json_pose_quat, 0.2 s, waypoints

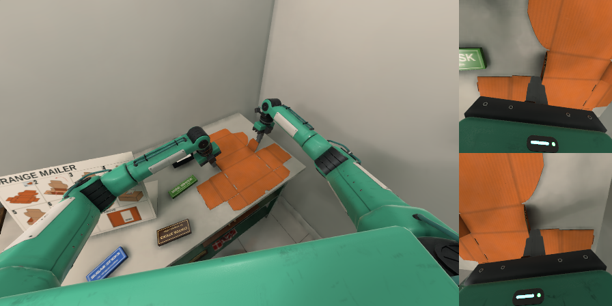R 723 -267 66, -10 20 -97, 42 -88 -22, 0. L 595 -4 66, 10 -21 -97, 42 -88 23, 0. Base. Head -9 49. Camera 134 -13 673, 65 -10 -75, -15 -99 0
{"right": {"position": [0.723, -0.267, 0.066], "rotation": [0.109, -0.968, -0.222, 0.028], "gripper": 0.000}, "left": {"position": [0.595, -0.004, 0.066], "rotation": [0.115, 0.969, 0.220, 0.024], "gripper": 0.000}, "base": [0.000, 0.000, 0.000], "head": [-0.152, 0.848]}

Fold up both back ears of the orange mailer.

{"right": {"position": [0.712, -0.243, 0.067], "rotation": [0.092, -0.970, -0.223, 0.025]}, "left": {"position": [0.608, -0.029, 0.067], "rotation": [0.095, 0.971, 0.219, 0.022]}, "base": [0.000, 0.000, 0.001], "head": [-0.155, 0.848]}
